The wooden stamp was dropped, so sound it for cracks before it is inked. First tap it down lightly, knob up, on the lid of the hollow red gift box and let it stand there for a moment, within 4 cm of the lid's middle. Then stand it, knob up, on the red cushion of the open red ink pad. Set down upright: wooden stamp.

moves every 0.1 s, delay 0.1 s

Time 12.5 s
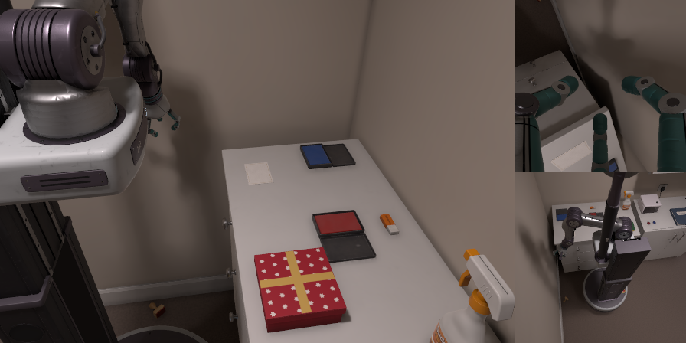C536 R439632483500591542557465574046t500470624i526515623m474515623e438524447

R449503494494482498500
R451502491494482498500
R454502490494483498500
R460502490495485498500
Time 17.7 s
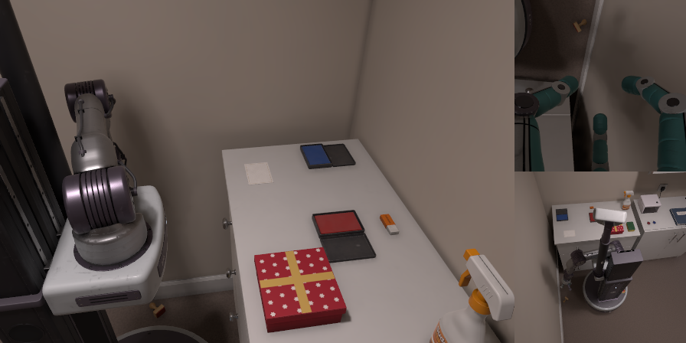C536 R399704475491597523510478597046t500470624i526515623m474515623e413594443

R501522500e500524500
R500523500e500525500
R501523499e500525500
R501522499e500524500
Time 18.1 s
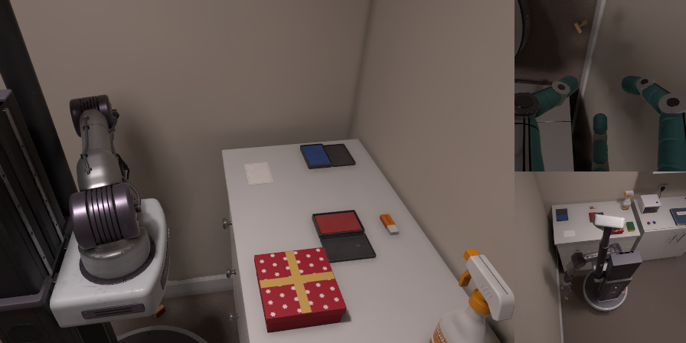C536 R399713475491597523510478597046t500470624i526515623m474515623e413603443

R501523499e500524500
R500523499e500525500
R500523499e500525500
R500522500e500524500
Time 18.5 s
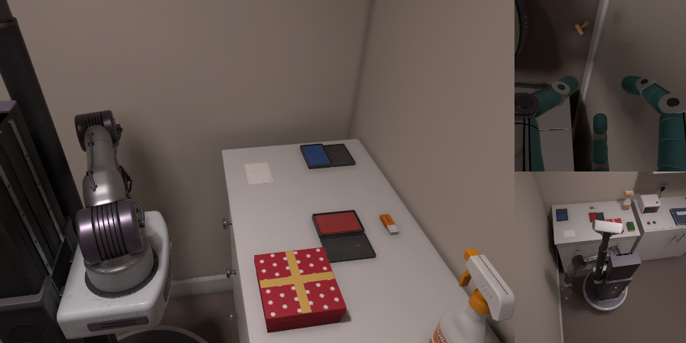C536 R399722475491597522510478597046t500470624i526515623m474515623e413613443

R501521500e500523500
R501519499e500521500
R501516499e500518499
R500513499e500515499
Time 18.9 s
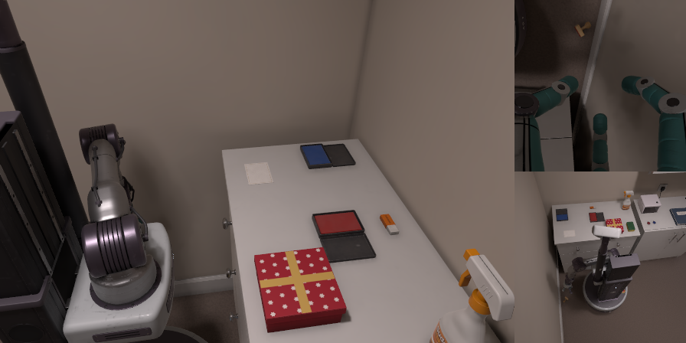C536 R400731475491597522510478597046t500470624i526515623m474515623e413622442

R500509500
R501505499
R501503499e500504501
hold
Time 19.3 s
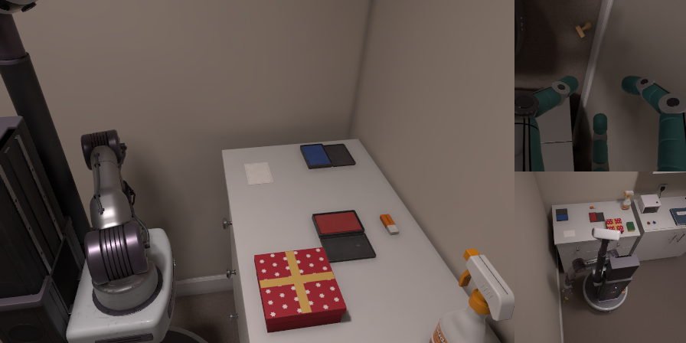C536 R399735475491597523510478597046t500470624i526515623m474515623e413626442

hold
hold
Re500502500
R501503499e500505500
R501506499e500508500
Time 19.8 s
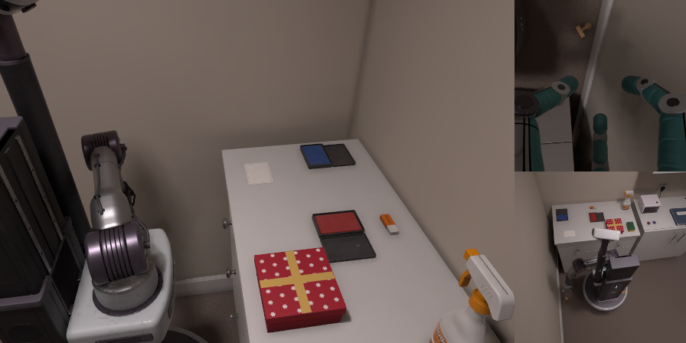C536 R399735475491597523510478597046t500470624i526515623m474515623e413626442

R500509500e500511500
R500513500e500514500
R500516499e500518500
R501519499e500521500
